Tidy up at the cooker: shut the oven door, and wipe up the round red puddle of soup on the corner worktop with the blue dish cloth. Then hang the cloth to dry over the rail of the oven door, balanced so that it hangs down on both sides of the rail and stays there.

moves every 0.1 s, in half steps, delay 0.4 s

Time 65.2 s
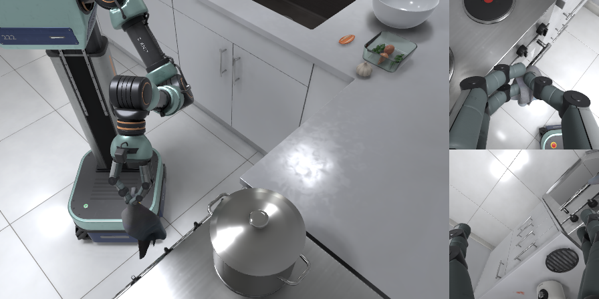C551 R365636352500600500600500500126t500425646i512574647m488574647e334604421 L445679360494580440401502513000t500508645i512494646m488495644e459686452

L539496447502500497500
L542498449506500499500
L542500452507500500500
L541504458506498502500
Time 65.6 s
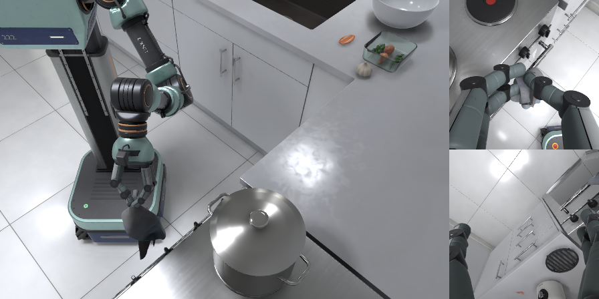C551 R365636352500600500600500500126t500425646i512574647m488574647e334604421 L448679355495580440401503513000t500508645i512494646m488495644e458684450

L526526474503498502500
L511548491502500501500
L499560504
L490560510497500500500
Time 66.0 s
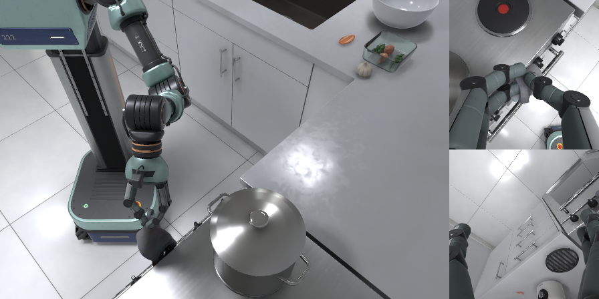C551 R365636352500600500600500500126t500425646i512574647m488574647e334604421 L458680343494583445401501512000t500508645i512494646m488495644e458677442

L485560514494500501500
L482560519
L478560524496500502500
L477558525495500504500
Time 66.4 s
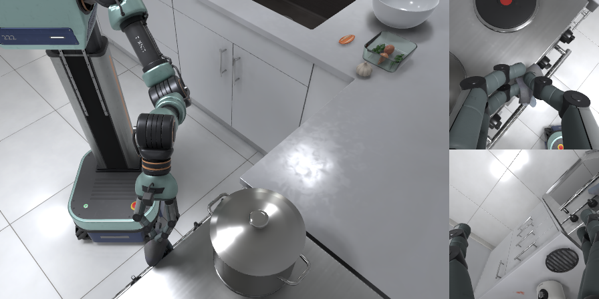C551 R365636352500600500600500500126t500425646i512574647m488574647e334604421 L458692343494583445401501513000t500508645i512494646m488495644e458681446

L476556527496500505500
L474556528499500504500
L473552527506500505500
L473552527511500505500
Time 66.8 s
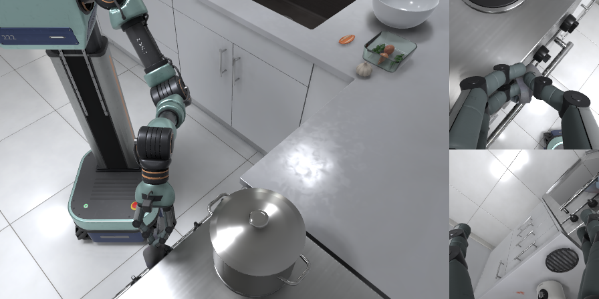C551 R365636352500600500600500500126t500425646i512574647m488574647e334604421 L454705347492581442401500512000t500508645i512494646m488495644e457688455

L475546524513500507500
L478540521513502507500
L485524514
hold
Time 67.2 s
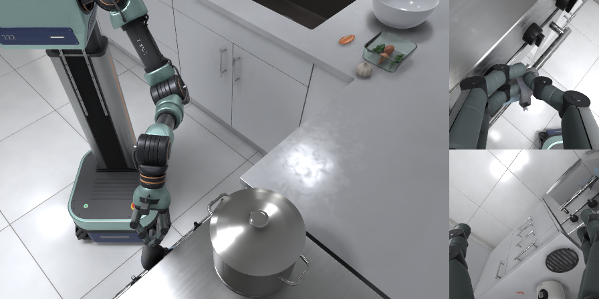C551 R365636352500600500600500500126t500425646i512574647m488574647e334604421 L448719353489583446401495512000t500508645i512494646m488495644e454693461

hold
hold
hold
hold
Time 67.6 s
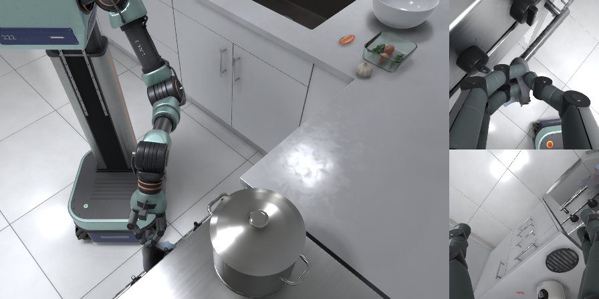C551 R365636352500600500600500500126t500425646i512574647m488574647e334604421 L446724356486586450401492513000t500508645i512494646m488495644e452695462

L499496502
hold
L499496502
hold
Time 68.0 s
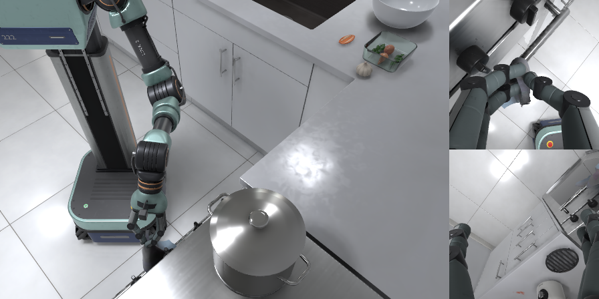C551 R365636352500600500600500500126t500425646i512574647m488574647e334604421 L446724356486586450401492513000t500508645i512494646m488495644e452694462

hold
hold
hold
hold
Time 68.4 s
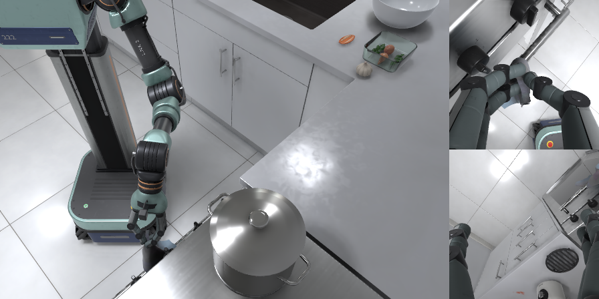C551 R365636352500600500600500500126t500425646i512574647m488574647e334604421 L446724355486585450401492513000t500508645i512494646m488495644e452694462

L483510517498498503500
L468526534495498506500
L463536540494500505500
L466540537493500507500
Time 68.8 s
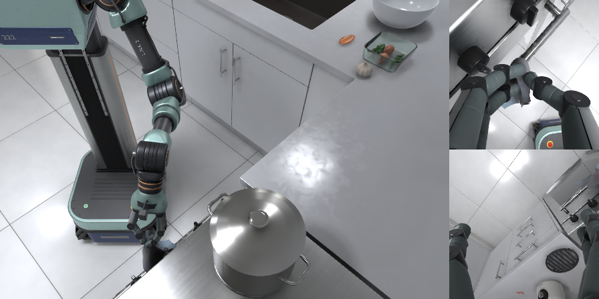C551 R365636352500600500600500500126t500425646i512574647m488574647e334604421 L446724355486585450401492513000t500508645i512494646m488495644e452694462

L470546530493500507500
L474552526494500505500
L480556520496500505500
L485560517498500503500
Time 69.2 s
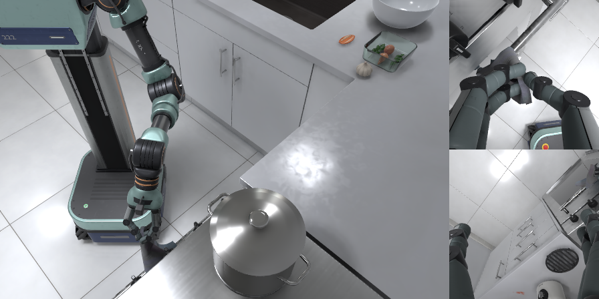C551 R365636352500600500600500500126t500425646i512574647m488574647e334604421 L438732363482582446402487512000t500508645i512494646m488495644e450699472

L493560510
L499562502
L505560494501500498500
L512554487504500495500
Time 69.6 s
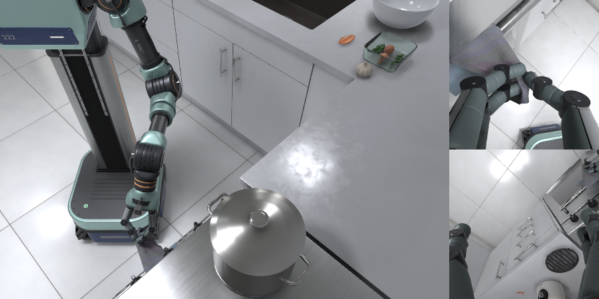C551 R365636352500600500600500500126t500425646i512574647m488574647e334604421 L435745367480580444402485513000t500508645i512494646m488495644e446702479

L516550485506500495500
L515542483506500495500
L509522491
hold
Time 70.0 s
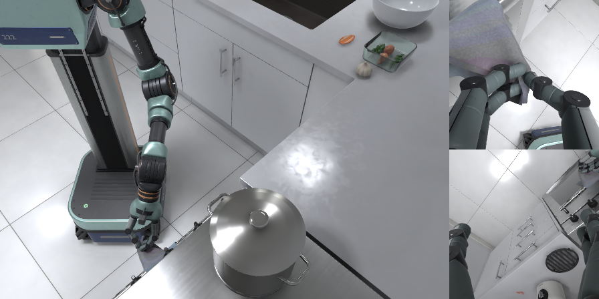C551 R365636352500600500600500500126t500425646i512574647m488574647e334604421 L436757365481581445402486513000t500508645i512494646m488495644e443702477

L499496502
hold
hold
hold
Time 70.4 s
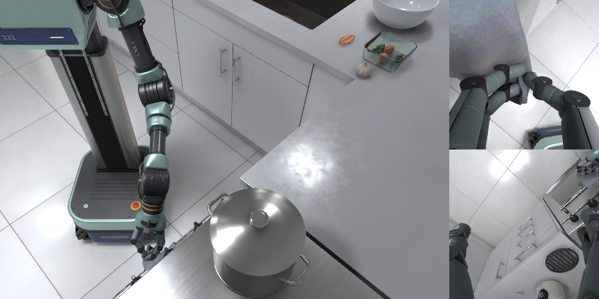C551 R365636352500600500600500500126t500425646i512574647m488574647e334604421 L438763363483583447402487512000t500508645i512494646m488495644e442702473

hold
hold
Lt500502500i500497500m500498501
Lt500513501i500488501m500485503
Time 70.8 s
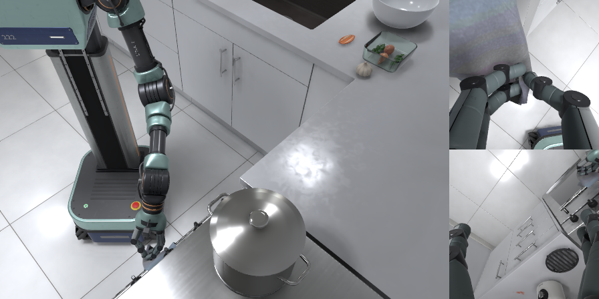C551 R365636352500600500600500500126t500425646i512574647m488574647e334604421 L438763363483583447402487512000t500508645i512494646m488495644e442702473

Lt500524501i500480501m500473503
Lt500528500i500475500m500470501
Lt500526500i500473500m500473500
Lt500524500i500472500m500475500
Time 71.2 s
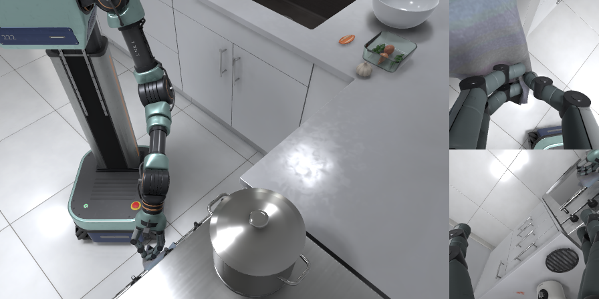C551 R365636352500600500600500500126t500425646i512574647m488574647e334604421 L438763363483583447402487512003t500511645i512490646m488492645e442702473

Lt500522500i500474500m500477500
hold
hold
hold
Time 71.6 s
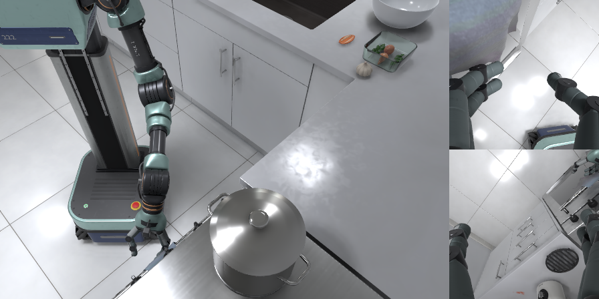C551 R365636352500600500600500500126t500425646i512574647m488574647e334604421 L438763363483583447402487512068t500544646i512459647m488458647e442702473

hold
hold
hold
L488494513
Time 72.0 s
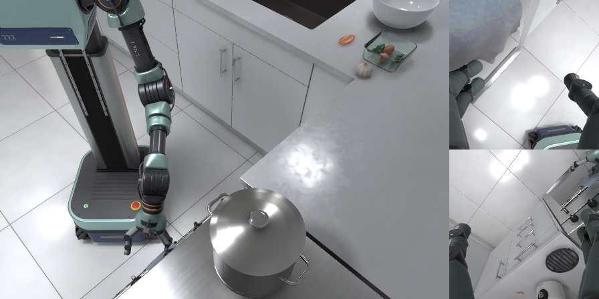C551 R365636352500600500600500500126t500425646i512574647m488574647e334604421 L438763363483583447402487512098t500558646i512443647m488443647e442702473

L472490529
L466484547
L470478562500500497500
L490472575501500496500
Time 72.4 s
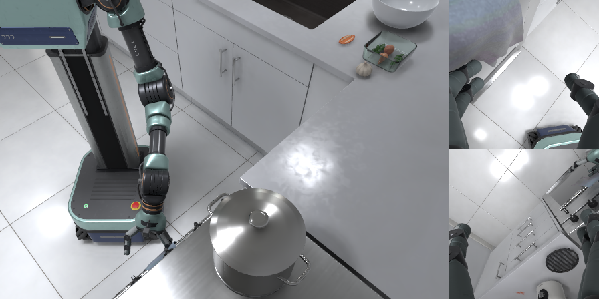C551 R365636352500600500600500500126t500425646i512574647m488574647e334604421 L438763364483583447402487512099t500559646i512443647m488443647e442702474

L512466585504502495500
L525462588504502495500
L529462586504500495500
L526466576
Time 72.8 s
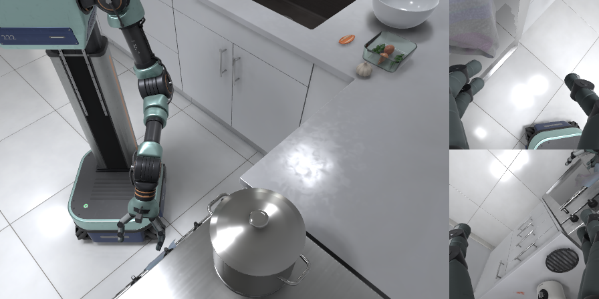C551 R364636352500600500600500500126t500425646i512574647m488574647e334604421 L433759376485583447401489512099t500559646i512442647m488443647e441704487

L517474555502502497500
L508484533
L502492514
hold
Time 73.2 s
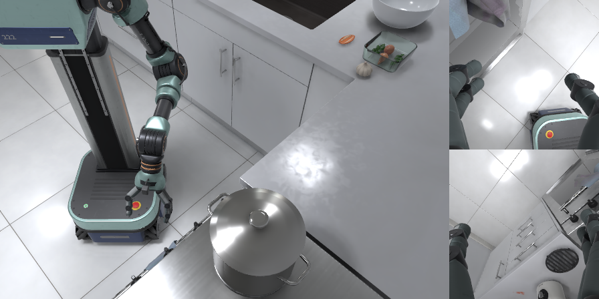C551 R365636352500600500600500500126t500425646i512574647m488574647e334604421 L439751396487585449401493512099t500559646i512442647m488443647e454699503

hold
hold
hold
hold
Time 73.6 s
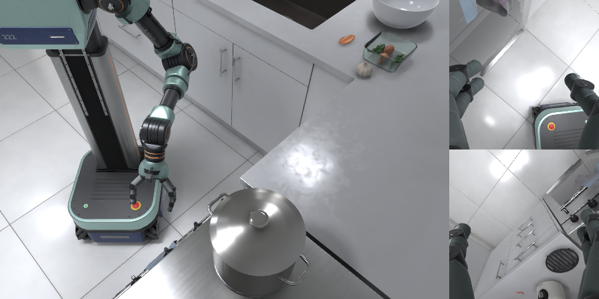C551 R364636352500600500600500500126t500425646i512574647m488574647e334604421 L440749398488586450401493513099t500559646i512442647m488443647e458696507

hold
hold
hold
hold
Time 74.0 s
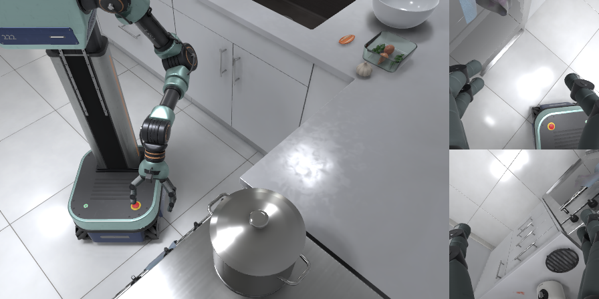C551 R365636352500600500600500500126t500425646i512574647m488574647e334604421 L440749398488586450401493513099t500559646i512442647m488443647e458696507

hold
hold
hold
hold
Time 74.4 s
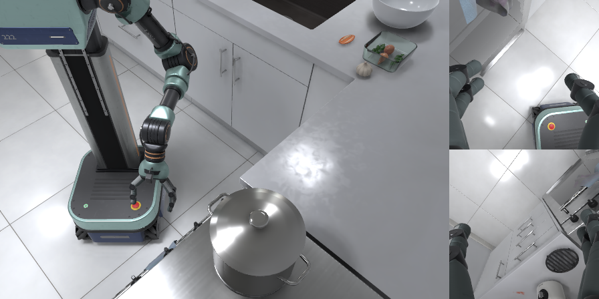C551 R365636352500600500600500500126t500425646i512574647m488574647e334604421 L440749398488586450401493513099t500559646i512442647m488443647e458696507

hold
hold
hold
hold
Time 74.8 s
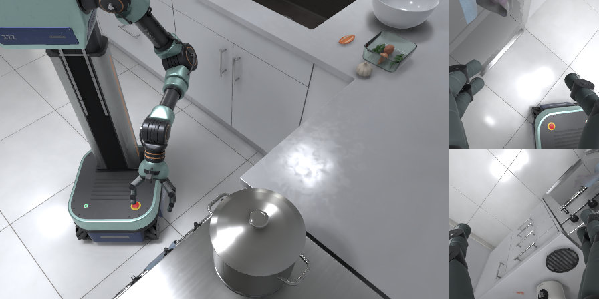C551 R365636352500600500600500500126t500425646i512574647m488574647e334604421 L440749398488586450401493513099t500559646i512442647m488443647e458696507

hold
hold
hold
hold
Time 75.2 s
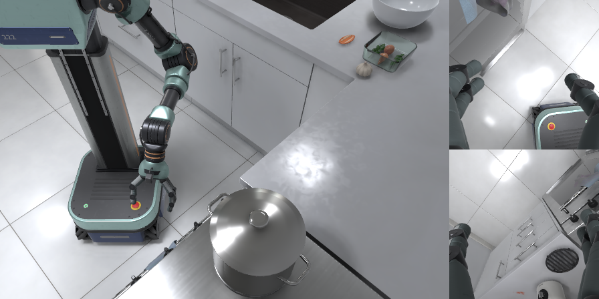C551 R365636352500600500600500500126t500425646i512574647m488574647e334604421 L440749398488586450401493513099t500559646i512442647m488443647e458696507

hold
hold
hold
hold
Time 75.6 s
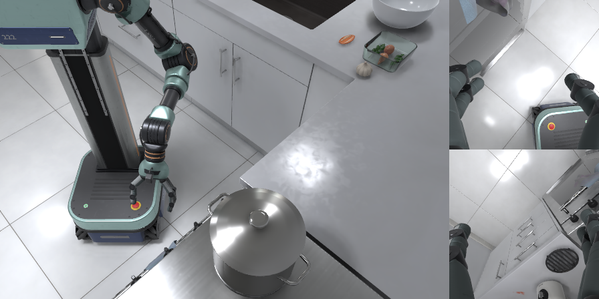C551 R365636352500600500600500500126t500425646i512574647m488574647e334604421 L440749398488586450401493513099t500559646i512442647m488443647e458696507

hold
hold
hold
hold
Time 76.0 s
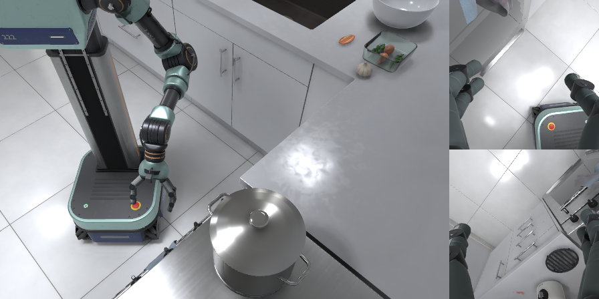C551 R365636352500600500600500500126t500425646i512574647m488574647e334604421 L440749398488586450401493513099t500559646i512442647m488443647e458696507

done
